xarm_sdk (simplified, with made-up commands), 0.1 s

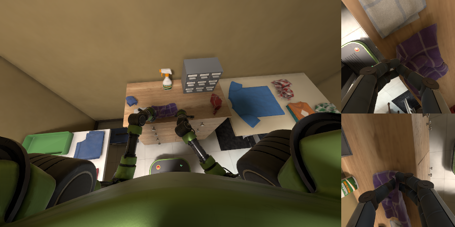R 473 -106 232, 47 -4 -88, -88 7 -47, 0, tips 0 -6 146, 12 3 148, -12 3 147. L 471 94 233, 20 -13 -97, 81 -54 24, 0, tips 0 5 145, 12 -5 147, -12 -3 146. Base. Camera 95 -5 1015, 45 -4 -89, -8 -100 0
right.set_servo_cartesian([473.1, -105.9, 232.3, -152.1, 0.0, -94.2])
right.set_gripper_position(0)
right.move_thumb(0.0, -5.5, 146.0)
right.move_index(11.5, 2.9, 147.6)
right.move_middle(-11.5, 2.8, 147.2)
left.set_servo_cartesian([470.6, 93.6, 232.6, 165.9, -0.1, 56.3])
left.set_gripper_position(0)
left.move_thumb(0.0, 5.3, 144.6)
left.move_index(11.5, -5.2, 147.0)
left.move_middle(-11.5, -3.3, 146.4)
base.move(0.0, 0.0, 0.0)

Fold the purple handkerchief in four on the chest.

right.set_servo_cartesian([469.8, -106.3, 231.5, -151.7, -0.1, -94.3])
right.move_thumb(0.0, 6.7, 140.0)
right.move_index(11.5, -8.0, 142.6)
right.move_middle(-11.5, -7.2, 142.3)
left.set_servo_cartesian([467.3, 94.0, 231.9, 165.7, -0.2, 56.3])
left.move_thumb(0.0, -15.2, 133.6)
left.move_index(11.5, 12.3, 138.1)
left.move_middle(-11.5, 12.8, 138.0)
base.move(0.1, 0.0, 0.0)
